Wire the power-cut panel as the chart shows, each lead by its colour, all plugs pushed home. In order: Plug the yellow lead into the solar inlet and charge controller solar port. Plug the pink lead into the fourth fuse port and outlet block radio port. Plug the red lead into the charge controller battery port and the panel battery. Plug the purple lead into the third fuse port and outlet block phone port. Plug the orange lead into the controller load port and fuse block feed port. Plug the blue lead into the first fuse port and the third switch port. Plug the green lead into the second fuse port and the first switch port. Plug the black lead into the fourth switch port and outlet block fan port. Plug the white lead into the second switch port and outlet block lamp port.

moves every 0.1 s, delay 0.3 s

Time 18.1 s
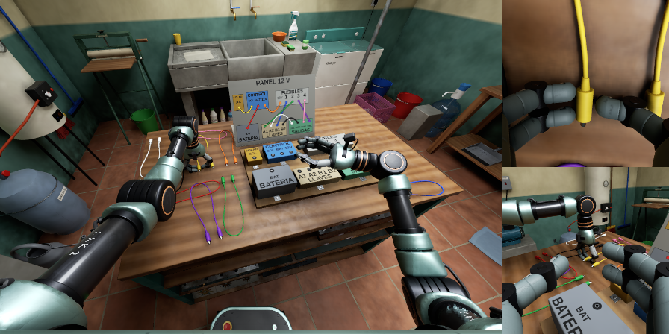C548 R538596351405504532532500595031t500476645i512523646m488523646e595618257 L441654383500600501596500528014t500516630i512485631m488485631e440590303 E500548

Lt500493495i500505496m500505496
Lt500489492i500509494m500509494
Lt500487491i500510494m500510494
Lt500487493i500511495m500511495
L499499498
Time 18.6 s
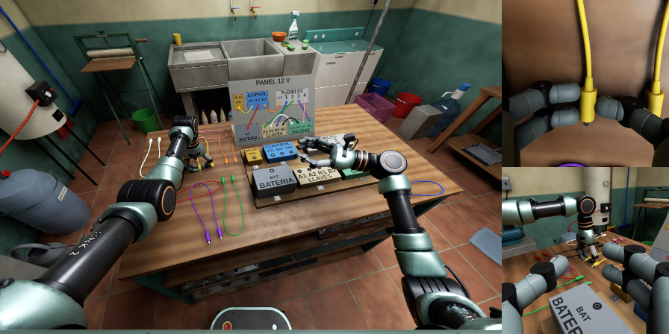C548 R538596351405504532532500595031t500476645i512523646m488523646e595618257 L441654383500600501596500528010t500515630i512488631m488488631e440590303 E500548

hold
hold
hold
R500495499e498496502 L500495499e500491503
R499489499e498490502 L500489499e500485503
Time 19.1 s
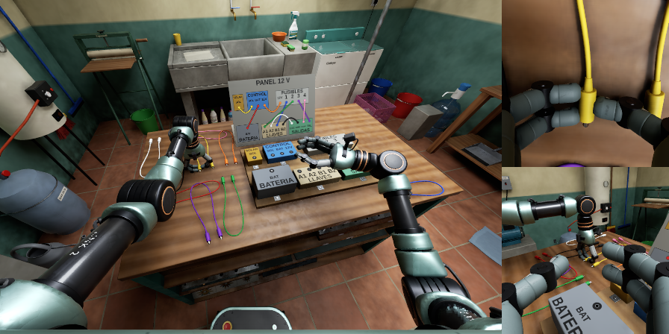C548 R538596351405504532532500595031t500476645i512523646m488523646e595618257 L441654383500600501596500528008t500514629i512489630m488489630e440590303 E500548

R499482499e498483502 L500481498e500479502
R499475498e499478502 L499475497e499476501
R500470498e500476503 L499470498e499474501
R500472498e500477503 L499472498e499475502
R500477499e499479502 L500476498e500475502
